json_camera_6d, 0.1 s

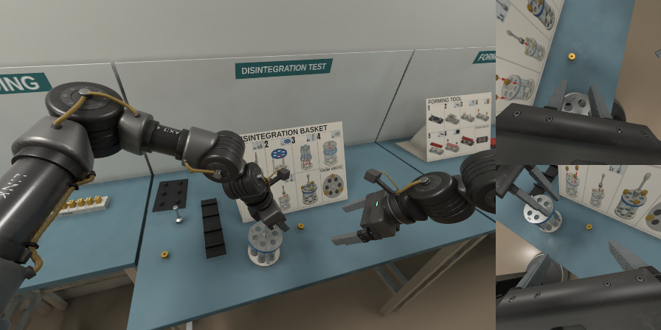R 248 152 531, -52 44 73, 54 -50 68, 110. L 95 158 580, 50 59 63, 31 56 -77, 40. Base. Camera 583, 0 -80 -59
{"right": {"position": [0.248, 0.152, 0.531], "rotation": [-0.665, -0.747, -0.022, 0.538, -0.499, 0.680], "gripper": 0.110}, "left": {"position": [0.095, 0.158, 0.580], "rotation": [0.806, -0.584, -0.095, 0.314, 0.559, -0.767], "gripper": 0.040}, "base": [0.000, 0.000, 0.000]}

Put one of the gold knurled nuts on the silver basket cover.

{"right": {"position": [0.248, 0.151, 0.532], "rotation": [-0.665, -0.747, -0.022, 0.537, -0.498, 0.680], "gripper": 0.110}, "left": {"position": [0.139, 0.149, 0.611], "rotation": [0.802, -0.590, -0.092, 0.323, 0.559, -0.764], "gripper": 0.040}, "base": [0.000, 0.000, 0.000]}
